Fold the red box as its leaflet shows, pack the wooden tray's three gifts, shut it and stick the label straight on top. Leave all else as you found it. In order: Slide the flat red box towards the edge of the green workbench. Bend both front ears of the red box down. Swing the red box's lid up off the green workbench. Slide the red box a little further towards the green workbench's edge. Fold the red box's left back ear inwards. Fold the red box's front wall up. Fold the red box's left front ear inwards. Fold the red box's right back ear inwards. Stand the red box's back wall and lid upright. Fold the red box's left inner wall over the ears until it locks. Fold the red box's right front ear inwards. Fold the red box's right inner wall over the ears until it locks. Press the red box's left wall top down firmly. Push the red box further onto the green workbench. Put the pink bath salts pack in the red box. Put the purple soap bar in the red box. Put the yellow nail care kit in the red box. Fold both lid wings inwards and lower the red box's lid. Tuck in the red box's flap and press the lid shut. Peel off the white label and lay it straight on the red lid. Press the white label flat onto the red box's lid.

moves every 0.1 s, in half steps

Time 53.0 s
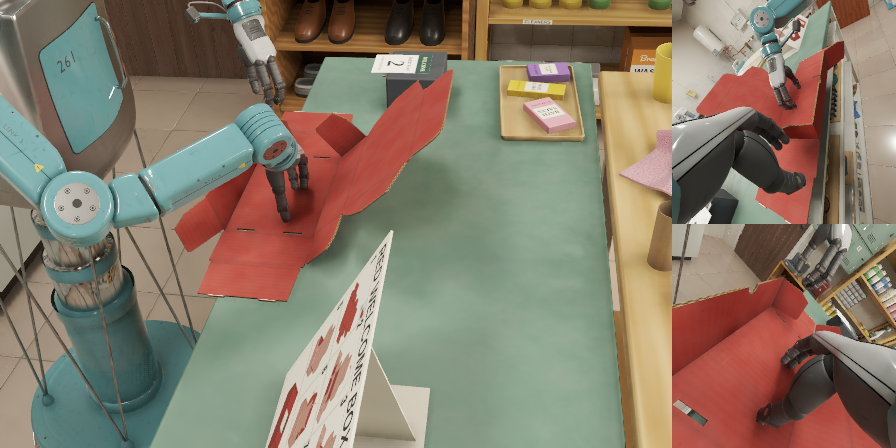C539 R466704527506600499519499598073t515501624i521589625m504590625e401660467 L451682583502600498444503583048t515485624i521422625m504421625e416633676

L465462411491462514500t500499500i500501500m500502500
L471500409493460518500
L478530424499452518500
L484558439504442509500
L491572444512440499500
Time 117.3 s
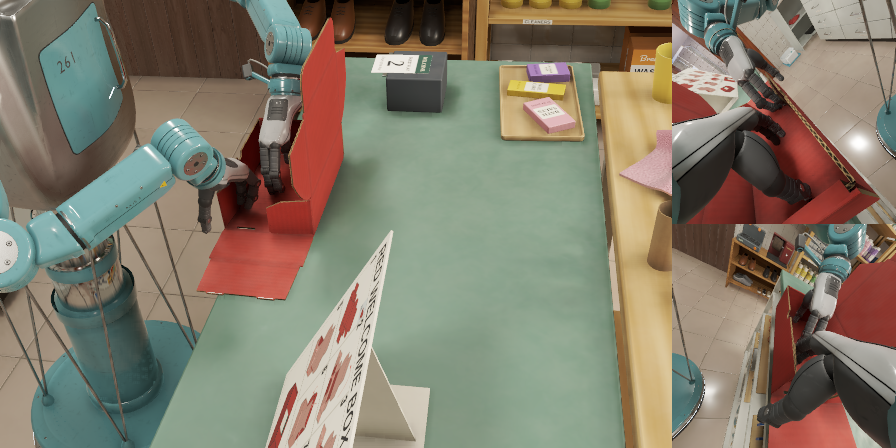C539 R440701515484598508560503580073t515503624i521591625m504590625e377666451 L460704547505600499521500598077t515498624i520404625m504410624e440646636

R544502419519500476500i501500500 Li500501501
R521496399512496463500 Lt500496500i501504501m500500501
R490494417501494469500 Lt500490500i501509501m500502501
R473494451494494479500 Lt500483500i500514501m500505501
R477496480i499500500 Lt500480500i500516501m500505500
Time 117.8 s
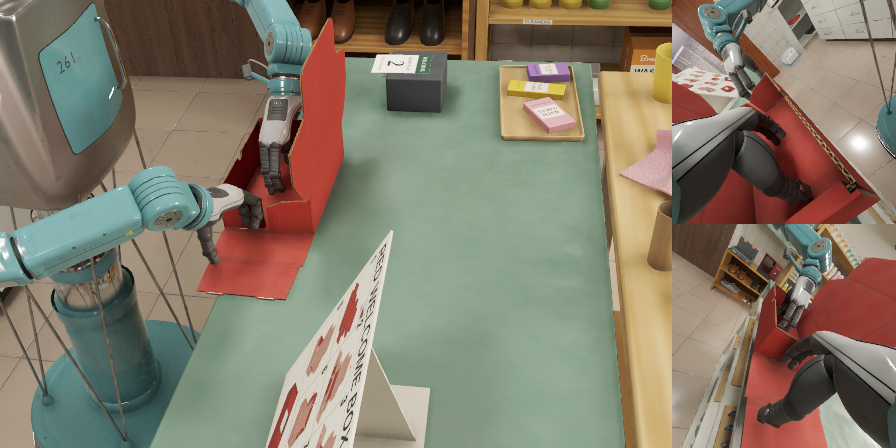C539 R443700496507599515555484582073t515503624i522591625m504591625e363660441 L460704547504600499520500598076t515499624i520405625m505411624e440646636

Lt500482500i500514501
R502502499498500501500 Lt501487500i500511501m500503500
Lt501492500i501510501m500499501
R503502500 Lt501495500i501509501m500497501
Lt500497500i501508501
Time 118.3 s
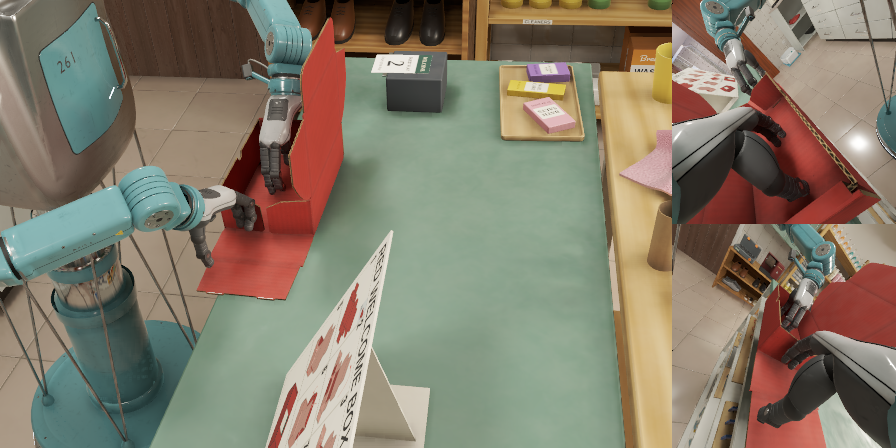C539 R442700495508599514555484582073t515503624i521591625m504591625e362660440 L460704547504600499520500598070t515495624i521406625m505414625e440646636

Re494522519 Lt500498500i500507500
Re491542537 Lt500499500i500506500m499496500
Re491550547 Lm499496501
Re494548552 Lt500500501i500505501
Re496548558 Lm500495501
